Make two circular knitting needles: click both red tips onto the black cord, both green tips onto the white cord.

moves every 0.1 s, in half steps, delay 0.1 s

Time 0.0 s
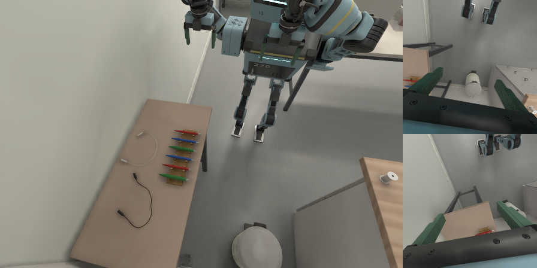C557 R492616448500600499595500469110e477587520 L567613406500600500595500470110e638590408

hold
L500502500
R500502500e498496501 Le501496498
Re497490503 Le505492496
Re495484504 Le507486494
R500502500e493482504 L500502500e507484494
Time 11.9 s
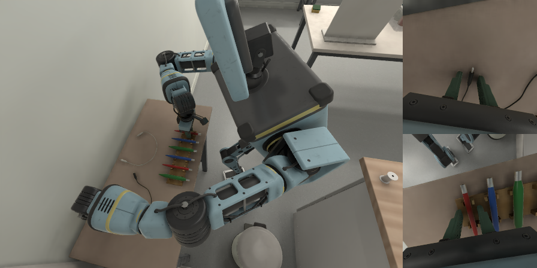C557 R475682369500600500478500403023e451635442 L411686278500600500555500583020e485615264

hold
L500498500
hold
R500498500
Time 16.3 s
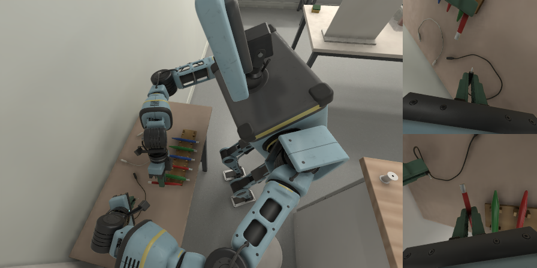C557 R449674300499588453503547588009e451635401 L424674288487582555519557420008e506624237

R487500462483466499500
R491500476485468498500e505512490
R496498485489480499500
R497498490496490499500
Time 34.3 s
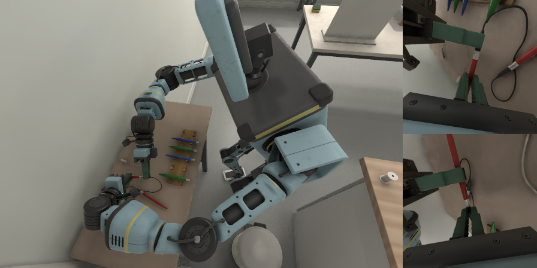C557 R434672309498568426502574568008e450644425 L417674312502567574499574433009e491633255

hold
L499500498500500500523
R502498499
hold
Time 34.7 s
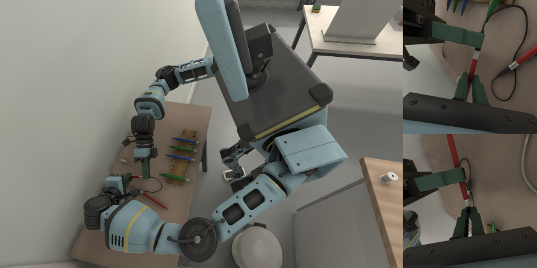C557 R434672309498568426502574568008e450644425 L417674311502568574498574432026e491633255

hold
hold
L499496496
L499490490
L500482479
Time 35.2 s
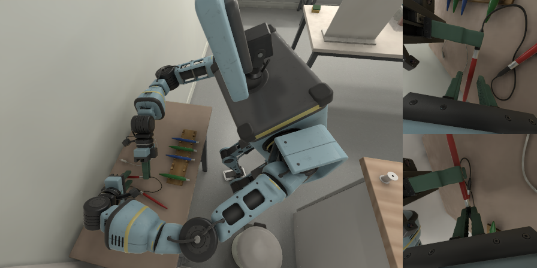C557 R434672309498568426502574568008e450644425 L417674311502568574498574432032e491632255

L502476472
R500502500508502500500 L508478471496500501500
R500506500518504499500e493472477 L515486473494502500500
R499508498527506499500 L522492475490504501500
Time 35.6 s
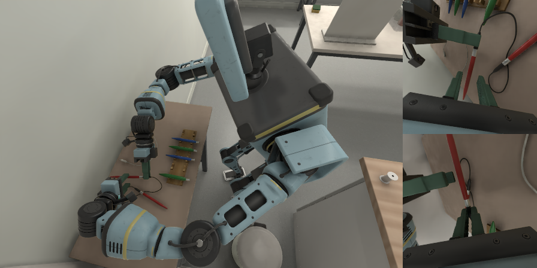C557 R434672309498570429503571570008e450641423 L418669305502569573498573431032e493629251

R499512498533508499500 L526498476488504501500
R500516500535510498500 L531500477487504499500e523478471
R499516498535510498500 L531498477487504499500e521476473
R498518499532508497500 L531498477485504500500e522482475
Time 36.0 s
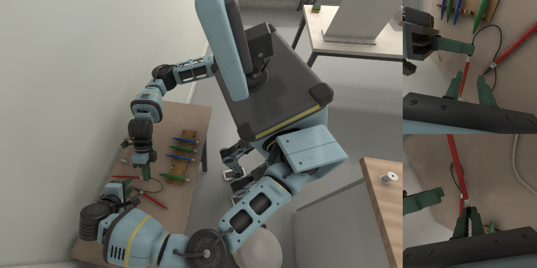C557 R434674309495583445508555583008e449636415 L423669301503574567496567426032e496627247

R498516499532508497500 L531498477486506502500
R498518499534510496500 L531500477488506501500
R499514496534510495500 L531498477487504499500
R499516498534508495500 L531498477487504499500
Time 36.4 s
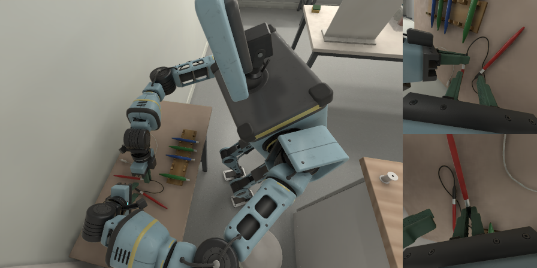C557 R434678309495595471516530594008e451629399 L430668295505581559492559419032e502623241

R498516499532508495500 L531498477486504502500
R498516499532508495500 L531498477486504502500
R500514500527508494500 L531498477486506502500
R502512499518506497500 L531500477487506499500
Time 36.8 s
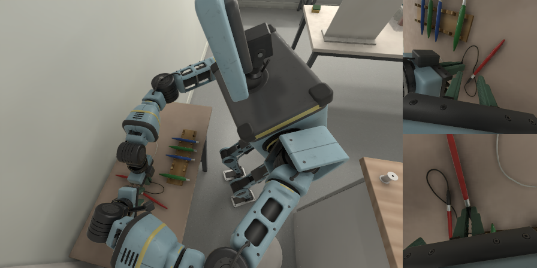C557 R433682308498600492522509597008e456627387 L436668291505586551490551415032e506621237

R499514502 L531498479488504501500
R497512503504502499500 L530496481488504501500
R499506498500500500518 L526498482490504501500
R501502498 L519500486492504500500
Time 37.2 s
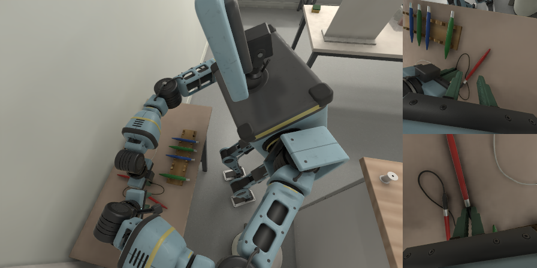C557 R434684309500600500525500597008e459628381 L443667285506591541486542410032e511619233

L512500490
hold
hold
hold
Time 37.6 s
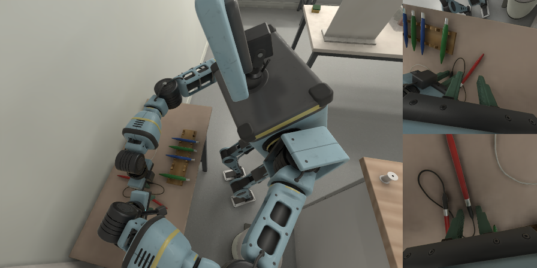C557 R434684308500600500525500597026e459628382 L445667284506592539485539409032e513618232

hold
hold
hold
hold
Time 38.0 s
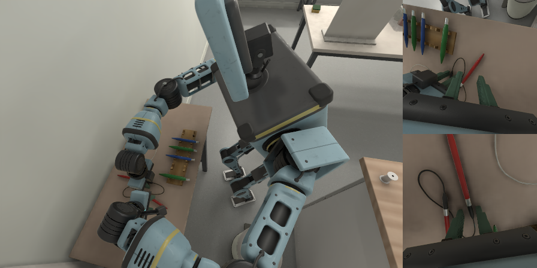C557 R434684308500600500525500597026e459628382 L445667284507592539485539409032e512618232

hold
R500494500
R500486500 L500498500498500501500
R500474500 L505500509494500502500e497486503
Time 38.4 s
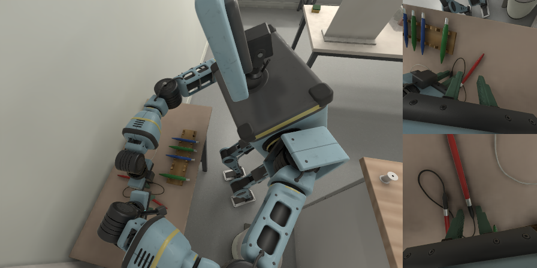C557 R434684308500600500525500597026e458627382 L445667284507592539485539409032e512618232

R499464502502498499500 L511502524492502502500
R496460514502488501500 L520502546490502501500
R491464527503478503506 L527506565486502502500
R481472551505470505500e475476545 L532504582484502502500
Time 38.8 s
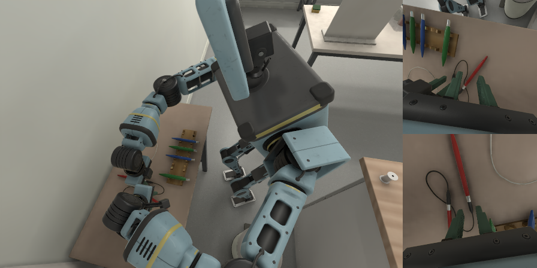C557 R433677309499600501521500598026e458624382 L447668289506594534484534407032e512616233

R474484570505466505500 L537504593486502502500
R470494584505466505500 L540504595486502502500e462480534
R468498590504466505500 L538504595486502502500e458474541
R469500594504464505500 L538504595486502502500e449478554
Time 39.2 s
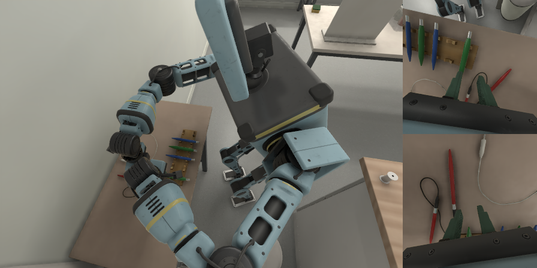C557 R428673325494600504494496600032e450620400 L456669310504598521481522404032e502611241

R469498594504464505500 L538504595486502502500e447480561
R469502594504466507500 L540506595486502502500e446480572
R466496593502466508500 L537504593487500504500e448476579
R468500592502464506500 L535504586487500504500e453478582
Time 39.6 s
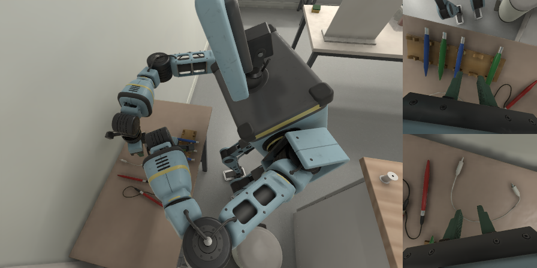C557 R421673346488599504469493595032e447619421 L464670331502599511480511403032e491607256

R468498590502464506500 L532504576488502501500e460480580
R470500584502466508500 L522502554488502501500e471484566
R475500574502466508500 L514502534490502503500
R481498551500470506500 L506500515
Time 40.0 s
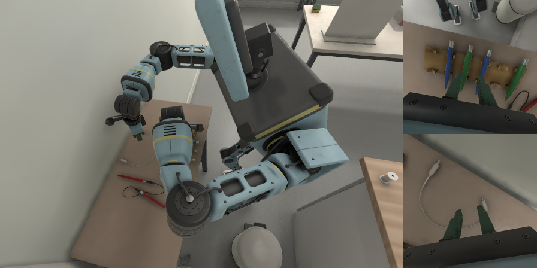C557 R415673363483598501448490585032e448619435 L469670344501600502479502402032e485604268

R488498530501476504500
R496500514501486502500
hold
hold
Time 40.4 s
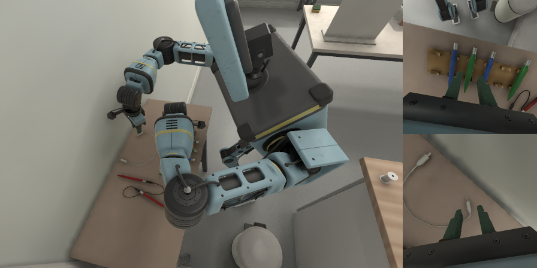C557 R412672371479598498434487574032e450619444 L470670346500600500479500402032e484603271

R500502500500500500500
hold
R500506500500502500500 L500506500
R500512500501504502500 L500514500
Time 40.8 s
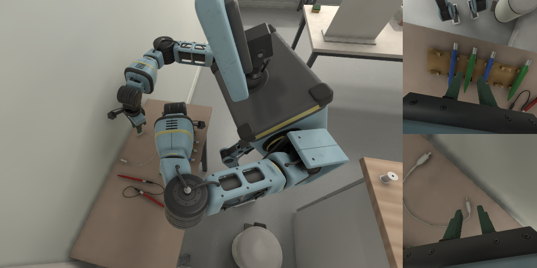C557 R412673371479598498434487574032e450619444 L470670346500600500478500402032e484603271

R502526499499504502500 L500528500498498499500
R502536501499504502500 L500538500
R501542502e501514502 L501544502
R501540502 L500542500
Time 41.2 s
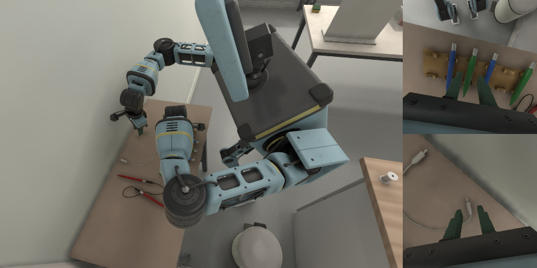C557 R412679371478597498437487576032e450622444 L470677346500600499479499402032e483607272

R500528500 L499532498
R500518500 L500518500
R500508500 L500508500
L500504500
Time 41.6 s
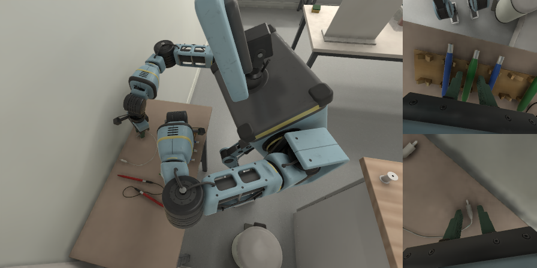C557 R412684371477597498437487576032e450624444 L470683346500600499479499402032e482610272

hold
hold
R500504500
R500502500500500500481 L500500500500500500468
R500500500
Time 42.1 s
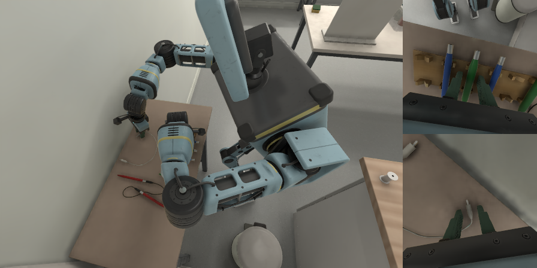C557 R412684371478597498437487576032e450624444 L470683346500600499479499402032e482610272

hold
hold
hold
hold
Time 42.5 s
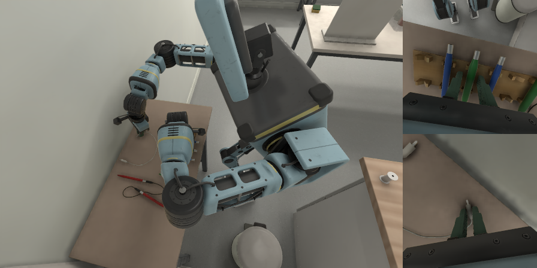C557 R412684371477597498437487576013e450624444 L470683346500600499479499402025e482610272

hold
hold
L500498500
R500502500 L500488500
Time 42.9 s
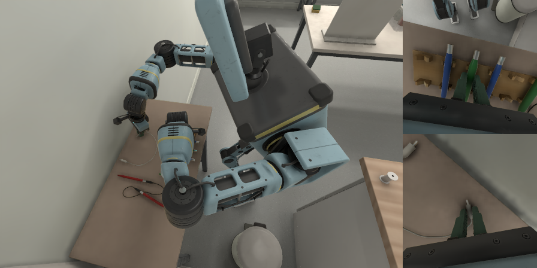C557 R412684371477597498437487576013e450624444 L470683346500600499479499402014e482610272

R500502500500500500487 L500476500
R500502500 L500456500
L497438503504498499500e510464491
R504496499 L484436511510490497500
